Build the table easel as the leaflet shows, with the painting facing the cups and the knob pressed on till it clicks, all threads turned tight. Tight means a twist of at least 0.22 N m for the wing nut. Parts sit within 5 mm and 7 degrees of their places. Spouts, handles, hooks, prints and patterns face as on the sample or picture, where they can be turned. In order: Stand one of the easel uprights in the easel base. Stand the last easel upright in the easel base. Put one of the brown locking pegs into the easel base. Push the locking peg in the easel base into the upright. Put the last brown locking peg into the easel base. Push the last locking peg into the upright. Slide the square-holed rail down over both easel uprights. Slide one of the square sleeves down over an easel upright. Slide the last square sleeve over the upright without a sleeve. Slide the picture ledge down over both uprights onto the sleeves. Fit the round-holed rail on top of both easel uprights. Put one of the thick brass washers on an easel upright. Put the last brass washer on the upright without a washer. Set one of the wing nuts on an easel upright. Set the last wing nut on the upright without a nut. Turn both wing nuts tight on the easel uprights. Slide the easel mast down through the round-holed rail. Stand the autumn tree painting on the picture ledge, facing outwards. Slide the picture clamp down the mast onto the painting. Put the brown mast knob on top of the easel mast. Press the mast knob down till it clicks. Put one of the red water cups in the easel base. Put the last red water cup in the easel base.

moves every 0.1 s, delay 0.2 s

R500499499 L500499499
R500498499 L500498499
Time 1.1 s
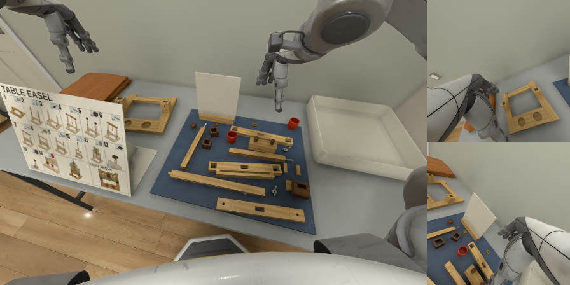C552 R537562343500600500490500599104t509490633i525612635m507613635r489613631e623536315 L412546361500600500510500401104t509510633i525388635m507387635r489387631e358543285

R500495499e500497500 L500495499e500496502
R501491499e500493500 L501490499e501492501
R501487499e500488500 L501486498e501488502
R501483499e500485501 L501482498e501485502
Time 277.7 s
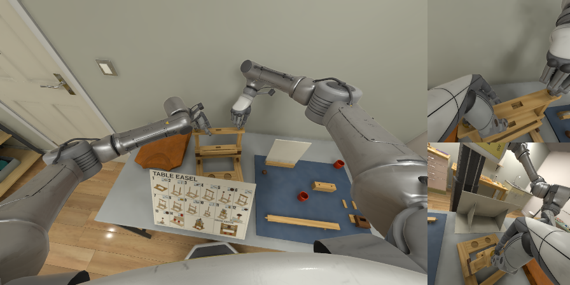C552 R533638385504599484423493437002t516537634i518563635m507548576r489544567e580567336 L495643383554581478501474403018t515474634i517429635m507451568r489453560e401595307

R501498499501529496500t503529488m500500497r500501497
R501498499501529496500t503530487i505473487m500500497
R501498499501529495500t504531487i506472487m500500497r500501498
R500498499501529495500t504532486i506471486r500501498e522488491
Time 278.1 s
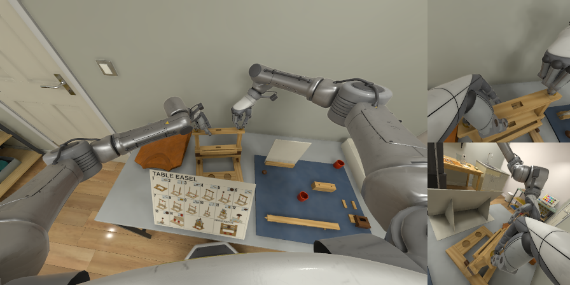C552 R533638385505598483403501477002t516537634i517562635m507548571r489544563e597564331 L494643383554581478501474403018t515474634i517429635m507451568r489453560e401595307

R500498499501529495500t504533485i505470485m500501498
R501498499501530495500t505535484i506469484r500501499
R501498500501530495500t505535484r500501499 Lt503482495i502518494
R501498500502529495500t504535484m500500499
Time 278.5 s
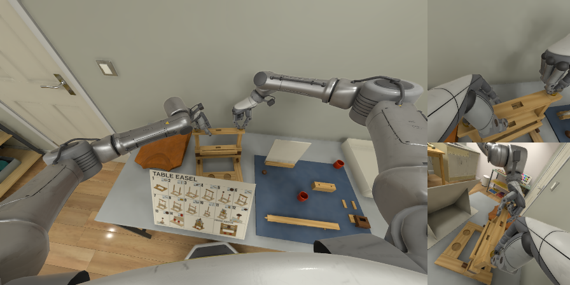C552 R533639385506598481402509516002t516537634i518562635m507549569r489545561e606559327 L494643383554581478501474403018t515474634i517429635m507451568r489453560e401595307

R500498499502529495500t505536484e508482497
R500498499501530495500t505536484 Lt503480495i502521493
R500498499501530495500t505536483 Lt503478494i502522492
R500498499501524496500t505537483 Li503523492
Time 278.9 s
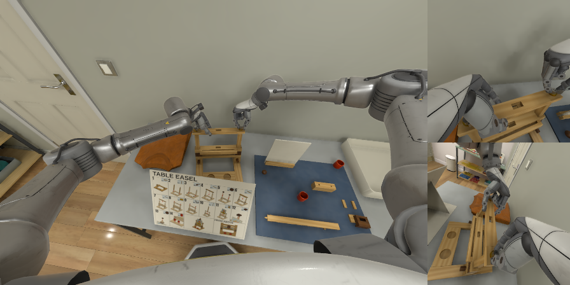C552 R533639385505598480417515553003t516536634i519561635m507549568r489546560e610552325 L494643383554581478501474403018t515474633i517429635m507451568r489453560e401595307

Rt505537483 Li503522492
R499498500501505499500t505537483 Lt503479495i503521493
R499498500t506537483 Lt503480495
Rt506537483
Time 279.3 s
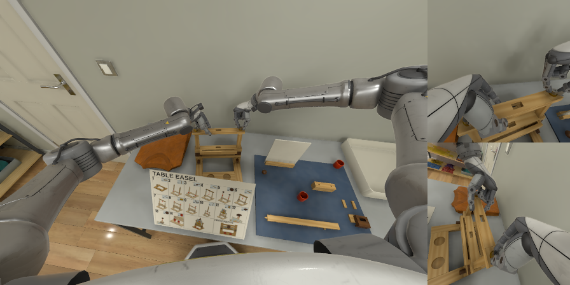C552 R533638385504598480429517568003t516536634i519561635m507549568r489546560e611551324 L494643383554581479501474403018t515474633i517429635m507451568r489453560e401595307

Rt506537483 Lt503482496i503519494
R500499499501501500500t503520494i501484494 Lt501491498i501510497
R500499497501499501500t500499500i500499500 L499499497498501501500t500499500i499500500
R500500497500497501500i500501500 Lt500501500i499500500
R500500498500496501500 L499500499i501500500
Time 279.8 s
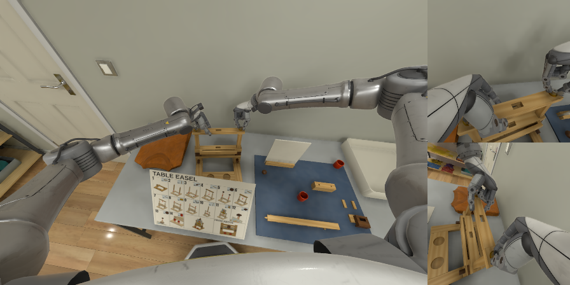C552 R533639385504598480429517568003t516536635i519561635m507549568r489546560e611551324 L494643383554581479501474403018t515474634i517429635m507451568r489453560e401595307

R500499499499490501500t500500499i499501500 L499499500t500501500i501500500
R500497499499479503500t500499500 L500496500t500501500
R498492500498473502500t499495500i499505500m500500501r500500501 L500490501t499505500i499496500m500500501
R497485501497474498500t499494500i498509500m500499506r500498505 L500483502t499506500i499491499m500501505r500502505
